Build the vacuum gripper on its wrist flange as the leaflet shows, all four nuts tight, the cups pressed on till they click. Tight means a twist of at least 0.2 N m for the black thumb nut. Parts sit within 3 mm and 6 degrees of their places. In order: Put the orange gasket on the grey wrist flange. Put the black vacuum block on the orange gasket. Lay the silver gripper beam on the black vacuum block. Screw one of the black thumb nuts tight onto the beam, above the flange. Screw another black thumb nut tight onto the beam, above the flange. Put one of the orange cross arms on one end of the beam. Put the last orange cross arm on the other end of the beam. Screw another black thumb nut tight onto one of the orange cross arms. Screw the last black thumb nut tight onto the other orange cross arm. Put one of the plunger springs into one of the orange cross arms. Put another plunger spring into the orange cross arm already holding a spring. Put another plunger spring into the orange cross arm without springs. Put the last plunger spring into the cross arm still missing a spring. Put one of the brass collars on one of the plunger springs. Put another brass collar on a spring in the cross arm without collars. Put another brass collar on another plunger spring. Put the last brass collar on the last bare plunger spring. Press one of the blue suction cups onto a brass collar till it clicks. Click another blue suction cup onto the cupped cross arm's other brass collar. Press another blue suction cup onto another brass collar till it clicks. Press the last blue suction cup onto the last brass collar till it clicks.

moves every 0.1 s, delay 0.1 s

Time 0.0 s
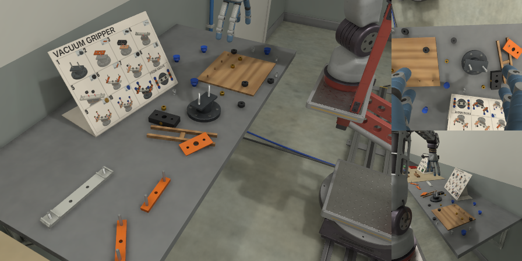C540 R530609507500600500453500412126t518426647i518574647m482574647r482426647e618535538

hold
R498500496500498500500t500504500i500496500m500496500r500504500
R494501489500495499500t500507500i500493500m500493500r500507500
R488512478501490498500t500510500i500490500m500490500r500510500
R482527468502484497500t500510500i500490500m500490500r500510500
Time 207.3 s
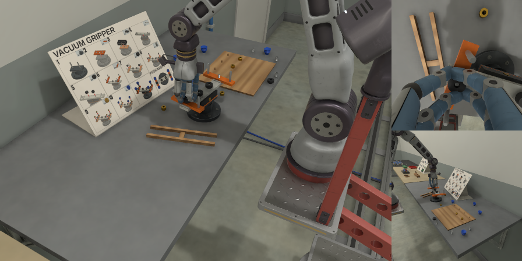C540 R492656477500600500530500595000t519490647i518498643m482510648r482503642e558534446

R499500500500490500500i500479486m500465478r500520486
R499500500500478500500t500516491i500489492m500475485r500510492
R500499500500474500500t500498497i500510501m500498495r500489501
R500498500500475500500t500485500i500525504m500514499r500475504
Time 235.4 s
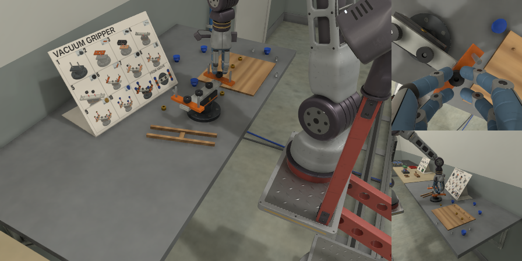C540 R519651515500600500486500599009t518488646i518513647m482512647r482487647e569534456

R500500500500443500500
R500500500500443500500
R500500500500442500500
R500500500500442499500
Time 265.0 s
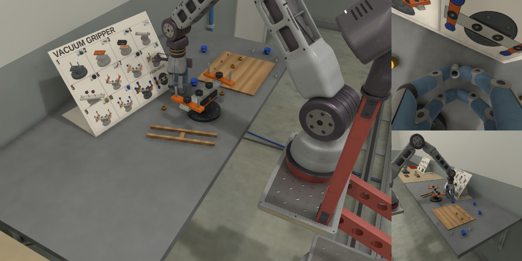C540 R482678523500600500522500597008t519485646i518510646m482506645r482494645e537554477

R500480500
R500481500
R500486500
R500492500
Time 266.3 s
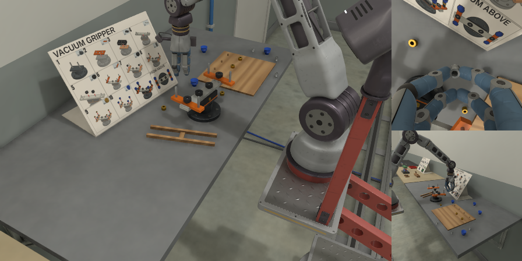C540 R486658523500600499512501599008t519485646i518510646m482506645r482494645e548545469

R547469503498467500500
R548481503498468499500
R540491503499475499500
R528497502499483499500
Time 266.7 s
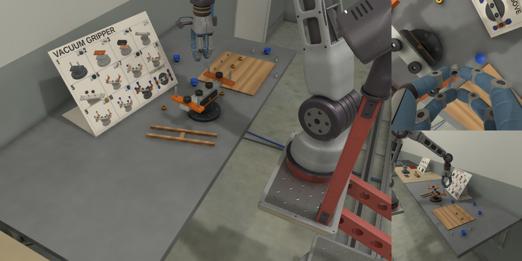C540 R503643524500600497467503594008t519486646i518510646m482506645r482494645e562537463

R515500501499491499500
hold
hold
hold
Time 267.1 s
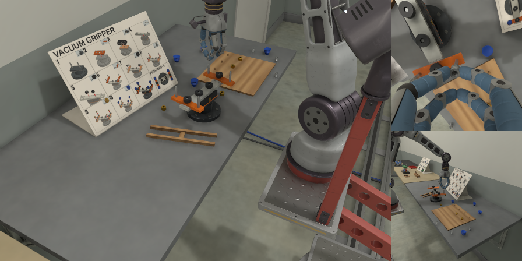C540 R513641525501600496447504585008t519486646i518510646m482506645r482494645e565536462

R501503500
R502507501
R501508501
R500506500
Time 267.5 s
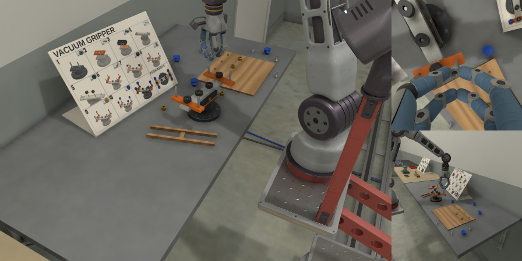C540 R514642525501600496447504585008t519486646i518510646m482506645r482494645e565536462

R500505500
R500506500
R500507500
R500509500
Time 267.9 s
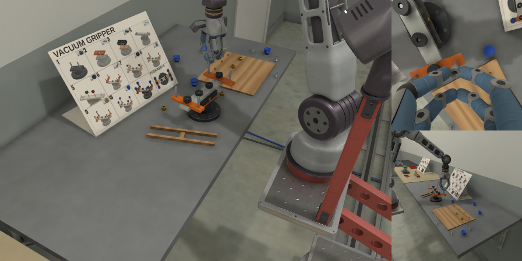C540 R514645525501600496447504585008t519486646i518510646m482506645r482494645e564537463

R500512500
R500514500
R500515500
R500515500
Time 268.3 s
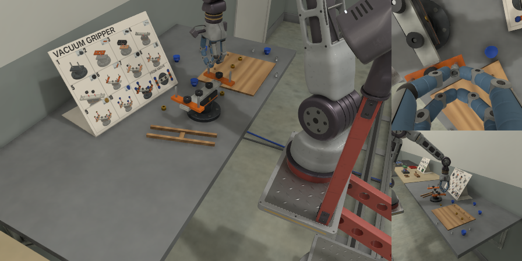C540 R514650525501600496447504585008t519486646i518510646m482506645r482494645e563538465

R500511500
R500506500
R500503500
hold
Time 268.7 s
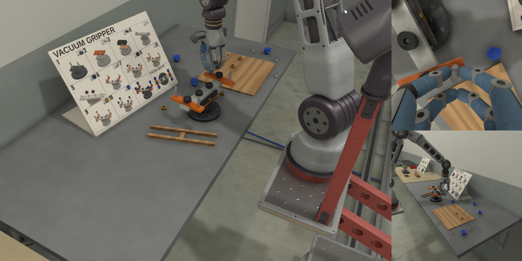C540 R514655525501600496447504585008t519486646i518510646m482506645r482494645e561539467

hold
hold
Rt500505498i500494498m500494498r500506498
Rt500501500i500499500m500499500r500501500
Rt500499500i500501500m500501500r500499500
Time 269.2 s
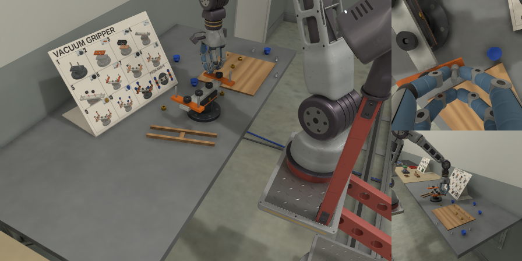C540 R514655525501600496447504585009t519485647i518510646m482506646r482494646e561539467

Rt500499500
R500498500t500499499i500500499m500501499r500499499
R500495500t500499500i500501500
R502488500t500495500i500505500m500505500r500495500
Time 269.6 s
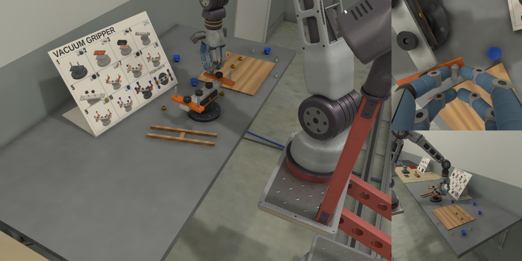C540 R514654525501600496447504585012t519483646i518512646m482508646r482492646e561539467

R506482503500501500500t500492500i500510500m500513501r500487501
R522483510501503500500t500489500i500512500m500516501r500484501
R539491517501504500500t500489500i500513500m500516501r500484501
R550503522501505500500t500494500
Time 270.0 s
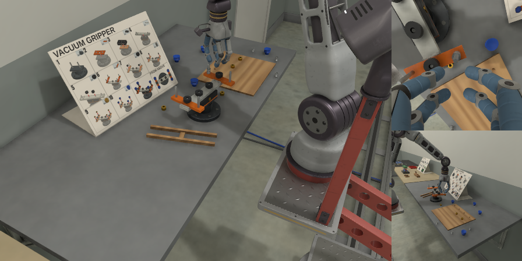C540 R520648528501600497449503586032t519474647i518522646m482520646r482480646e565537464

R553513524501506500500t500498500i500505500m500506500r500494500
R555518524501506500500t500501500m500503500
R555519524501505500500t500502500
R555519524501505500500
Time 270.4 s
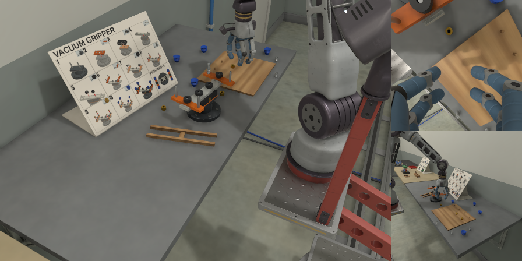C540 R542653538500600498456502590042t519470647i518528647m482528647r482472647e572537468

R555519524501506499500
R555519525501506499500
R555519525501506499500
R553518524501505500500
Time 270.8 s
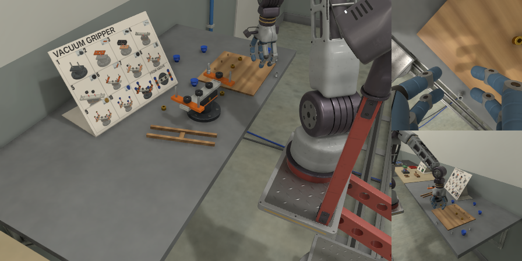C540 R563661548500600498463502593041t519472647i518528647m482528647r482472647e579539476

R549517522501505500500
R539513517501504499500
R527509511501503499500
R513505506
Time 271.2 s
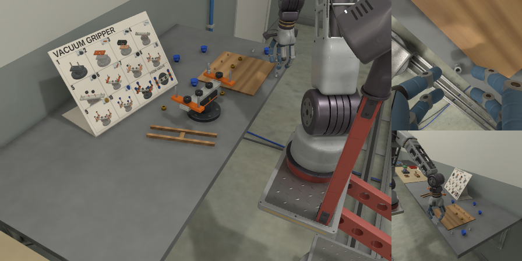C540 R584668557500600499470501595041t519472647i518528647m482528647r482472647e587544486

hold
hold
hold
R500507500t500502500i500498500m500498500r500502500
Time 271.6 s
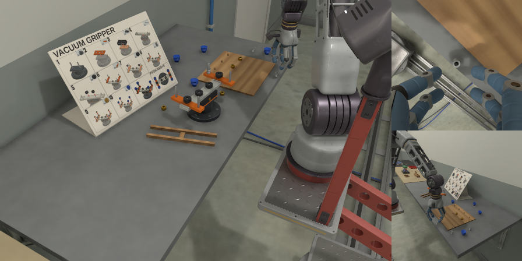C540 R586669559500600500471500596041t519472647i518528647m482528647r482472647e588545487

R500515500t500505500i500495500m500495500r500505500
R500519500t500505500
R499517500t500505500i500495500m500495500r500505500
R499515499t500505500i500495500m500495500r500505500
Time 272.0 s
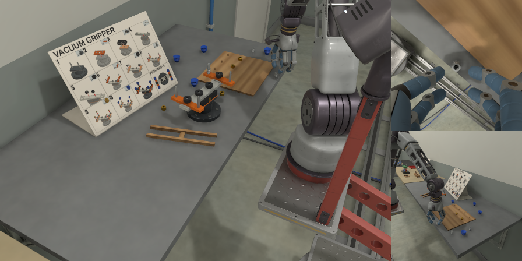C540 R586675559500600500471500596032t519476647i518524646m482524647r482476646e588546490

R500512499t500505500i500495500m500495500r500505500
R501509500t500505500i500495500m500495500r500505500
R500506500t500505500i500495500m500495500r500505500
R500503500t500505500i500495500m500495500r500505500
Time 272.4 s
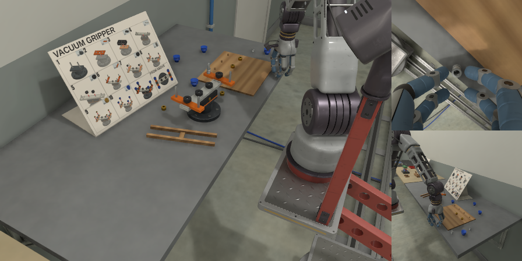C540 R586679558500600500471500596022t519482647i518519647m482519647r482481646e588548493

Rt500505500i500495500m500495500r500505500
Rt500505500i500495500m500495500r500505500
Rt500505500i500495500m500495500r500505500
Rt500500499i500500499m500495500r500505500
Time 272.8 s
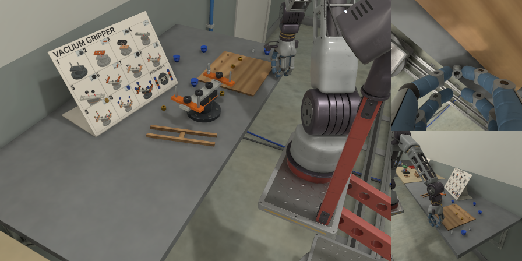C540 R586680558500600500471500596011t519487647i518515647m482514647r482486647e588549493

Rt500499499i500500499m500495500r500505500
Rm500495500r500505500
Rm500495500r500505500
Rt500503499i500496499m500497498r500503498
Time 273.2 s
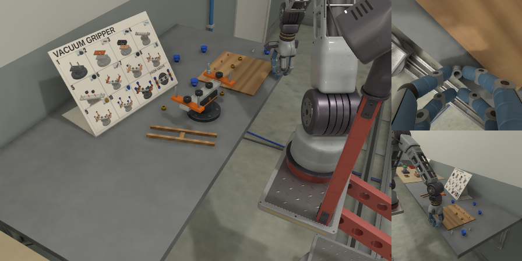C540 R586680558500600500471500596012t519486646i518515646m482508647r482493647e588549493

Rt500507498i500490497m500492496r500508496
Rt500510496i500486494m500488493r500512493
hold
Ri500487495
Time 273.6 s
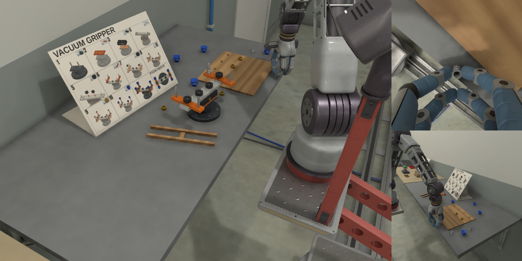C540 R586680558500600500471500596009t519488646i518513646m482506645r482494645e588549493

Rr500511495
R500499500m500489495
R500497500
R500492500
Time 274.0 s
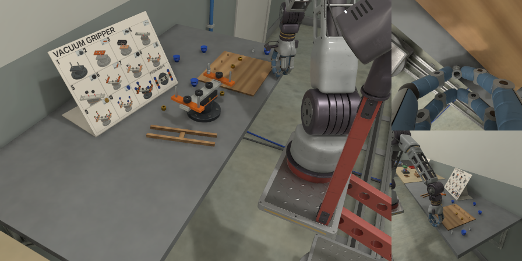C540 R586679558500600500471500596008t519488646i518513646m482506645r482494645e588549493

R500488500
R500483500
R500480500
R500481500
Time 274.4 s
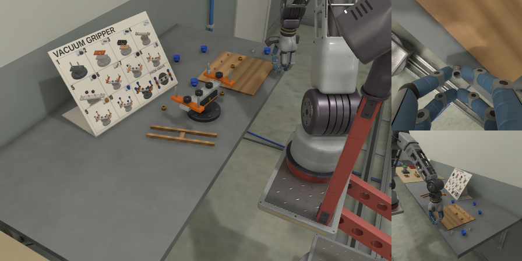C540 R586674558500600500471500596008t519488646i518513646m482506645r482494645e588547491

R500486500
R500492500
R500497500
hold
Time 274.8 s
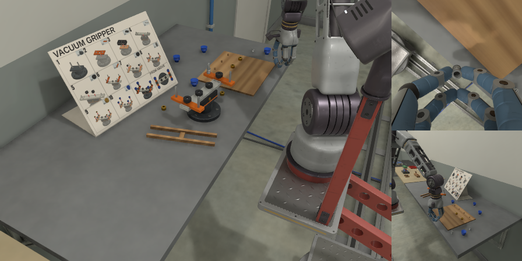C540 R586669558500600500471500596008t519488646i518513646m482506645r482494645e588544487

hold
R492496494
R483492485
R472486475
R463482467
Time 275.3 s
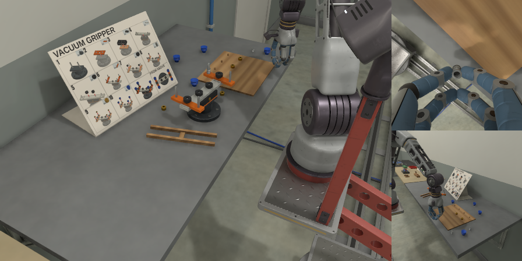C540 R583667555500600500471500596008t519488646i518513646m482506645r482494645e587543484

R458478461
R456477459
R455477459
R455477460
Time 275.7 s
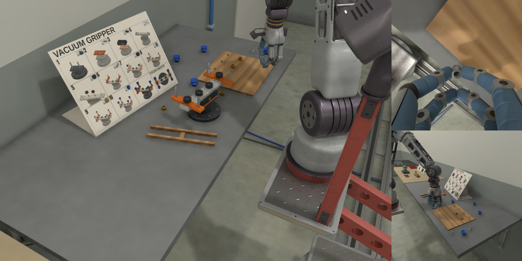C540 R566658540500600500471500596008t519488646i518513646m482506645r482494645e581536468

R456477459
R455478459
R456478461
R459480464
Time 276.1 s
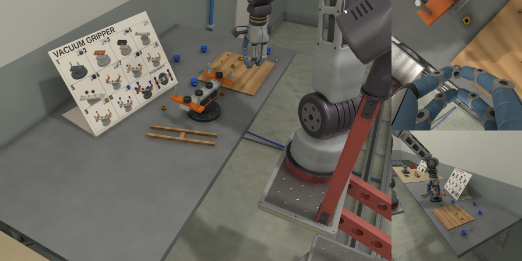C540 R550650525500600500471500596008t519488646i518513646m482506645r482494645e580531452

R468484471
R478489480
R489494490
R496498497
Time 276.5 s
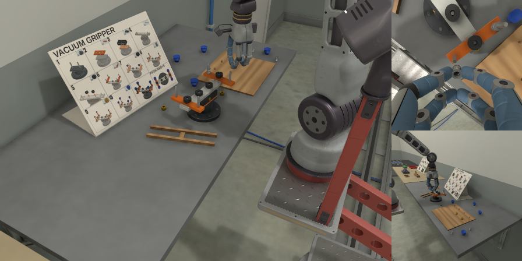C540 R534642510500600500471500596008t519488646i518513646m482506645r482494645e580530444

hold
hold
R499504500
R499507500
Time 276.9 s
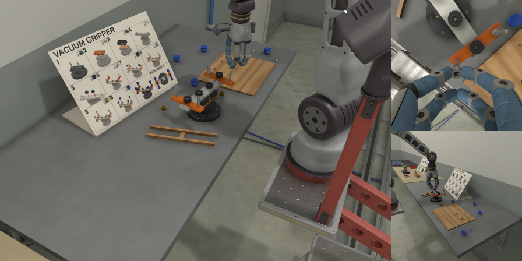C540 R533641509500600500471500596008t519488646i518513646m482506645r482494645e580530443

R499507501
R500506500
R500506500
R500506500
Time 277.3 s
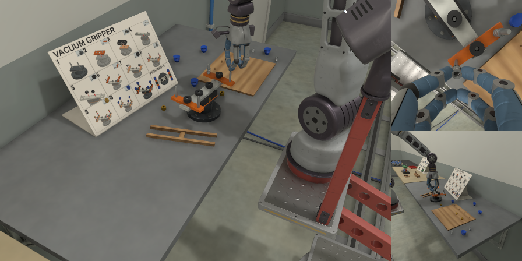C540 R533644509500600500471500596008t519488646i518513646m482506645r482494645e579530445

R500507500
R500508500
R500511500
R500514500
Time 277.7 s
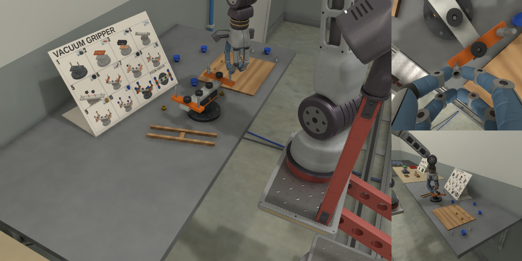C540 R533647509500600500471500596008t519488646i518513646m482506645r482494645e578530446

R500516500
R500515500
R500511500
R500506500
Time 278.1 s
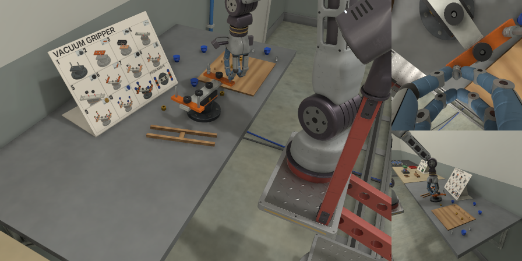C540 R533653509500600500471500596008t519488646i518513646m482506645r482494645e576531450

R500503500
R500501500
hold
hold
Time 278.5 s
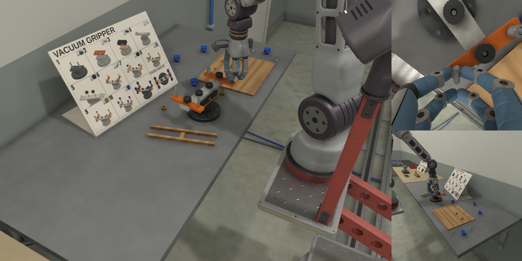C540 R533655509500600500471500596008t519488646i518513646m482506645r482494645e575532451

Rt500504499i500494498m500494498r500506498
R500500500500499500500t500501500i500499500m500499500r500501500
Rt500499500i500501500m500501500r500499500
R500500500500501500500
R500498500t500499499i500501499m500501499r500499499
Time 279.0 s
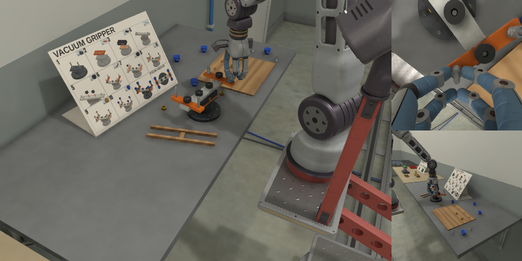C540 R533655509500600500470500595011t519487647i518514647m482507646r482493646e575532451

R501496501t500499500
R505492507t500495500i500505500m500505500r500495500
R511489516t500491501i500508501m500512501r500488501
R522492530t500488500i500511501m500516501r500484501
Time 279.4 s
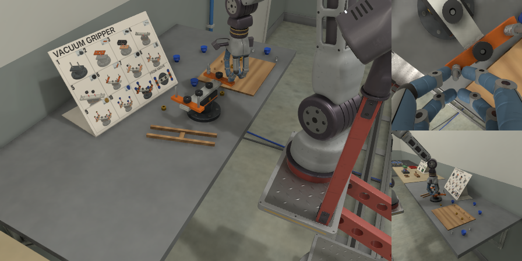C540 R534653510500600500471500596015t519484646i518516646m482508645r482492645e576531450

R531497543t500487500i500512501m500516501r500484501
R537500550t500493500m500511500r500489500
R539501552t500498500i500504500
R539503552m500503500r500497500
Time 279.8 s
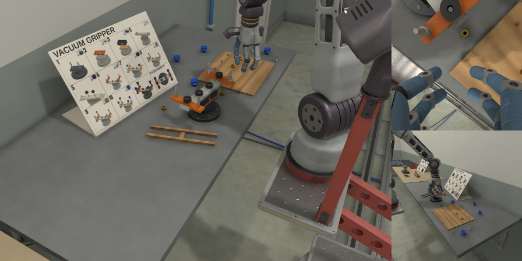C540 R543651524500600499471501596039t519471647i518527647m482524647r482476647e577533458

R538505552
R538508552
R538511552
R538514551
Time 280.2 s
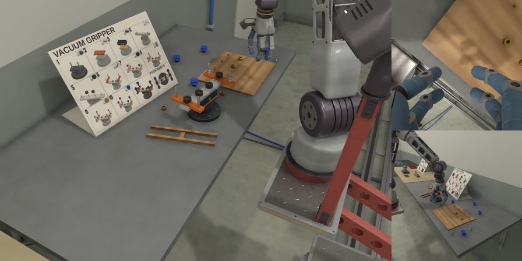C540 R559652546499600499471501596042t519471647i518529647m482528646r482472646e580538473

R537516551
R537519550
R536520550
R535520548
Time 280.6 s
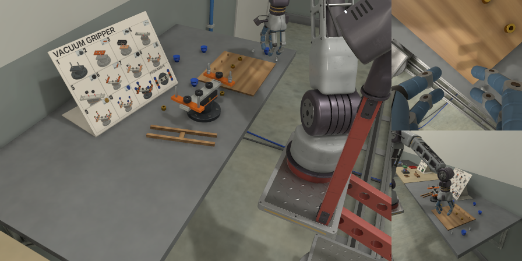C540 R575658568499600499471501596042t519471647i518529647m482528647r482472646e584547491

R533519545
R526516535
R518511524
R509505512
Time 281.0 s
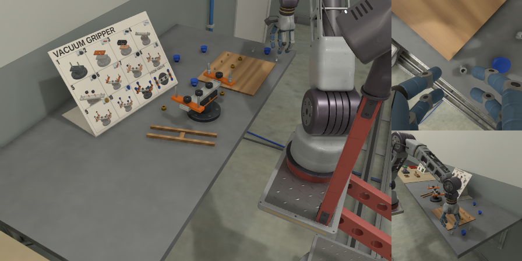C540 R590667589499600499471501596042t519471647i518529647m482528647r482472646e590560507

hold
hold
hold
R499507500t500504500i500496500m500497500r500503500
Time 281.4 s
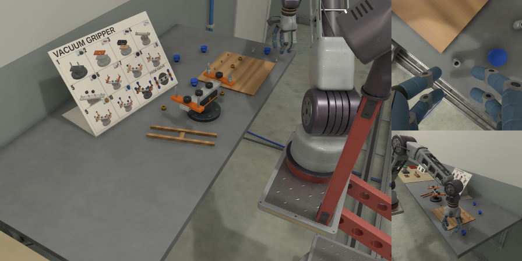C540 R593669592500600500471500596042t519471647i518529647m482528647r482472646e591562509

R499515500t500505500i500494500m500495500r500505500
R499519500t500505500
R500517500t500505500i500494500m500495500r500505500
R500516500t500505500i500494500m500495500r500505500
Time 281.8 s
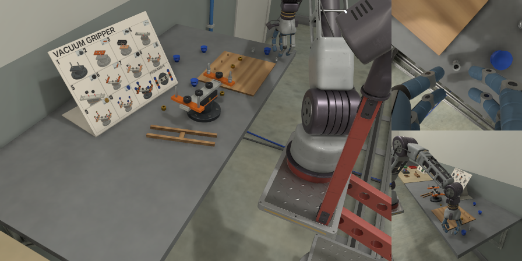C540 R593673592500600500471500596034t519475647i518525647m482525647r482475646e591564511

R500513500t500505500i500494500m500495500r500505500
R500509500t500505500i500494500m500495500r500505500
R500506500t500505500i500494500m500495500r500505500
Rt500505500i500494500m500495500r500505500
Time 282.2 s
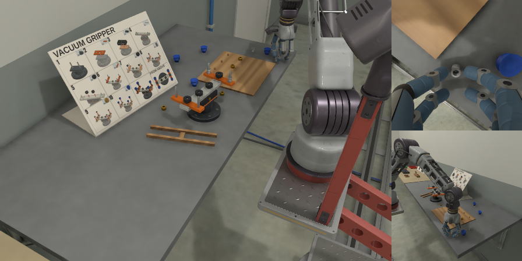C540 R592679592500600500471500596020t519482647i518518647m482519647r482481646e591566512

Rt500505500i500494500m500495500r500505500
Rt500505500i500494500m500495500r500505500
Rt500500499i500499499m500495500r500505500
Rt500500499m500495500r500505500
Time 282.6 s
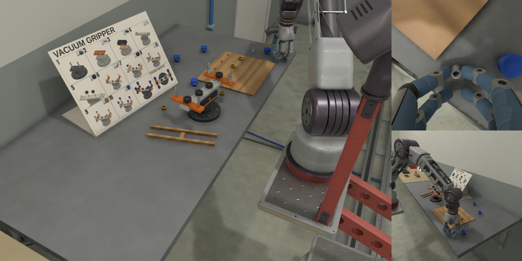C540 R592680592500600500471500596010t519486647i518513648m482513647r482487647e591566513

Rm500495500r500505500
Rm500495500r500505500
Rm500495500r500505500
Rt500503499i500494498m500496498r500504498
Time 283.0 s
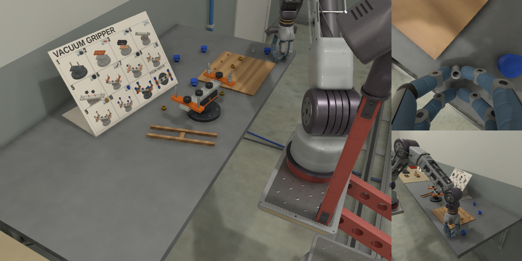C540 R592680592500600500471500596012t519486646i518513647m482508647r482492647e591566513

Rt500507497i500489496m500492495r500508495
Rt500509496i500486494m500488493r500512493
Rm500489494r500511494
Rt500509497
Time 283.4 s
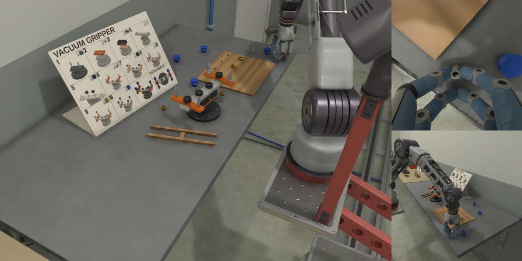C540 R592680592500600500471500596009t519487646i518512646m482506645r482494645e591566513

Ri500488495
R500499500
R500497500
R500492500
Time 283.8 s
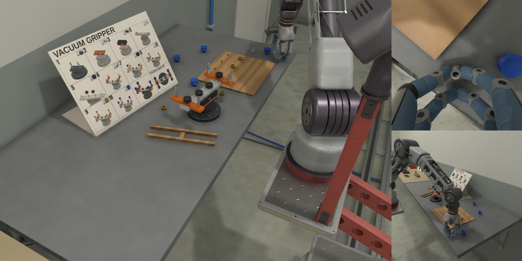C540 R592680592500600500471500596008t519487646i518511646m482506645r482494645e591566513

R500488500
R500483500
R500480500
R500481500
